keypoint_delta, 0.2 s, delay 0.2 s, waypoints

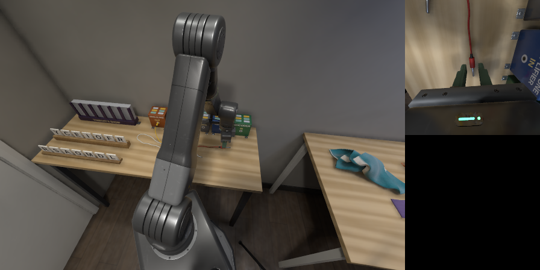R 113 680 541, 0 100 0, 6 0 100, 25. Camera 721, 0 75 66, 100 0 0

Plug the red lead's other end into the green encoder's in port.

R496523500500501496501501505
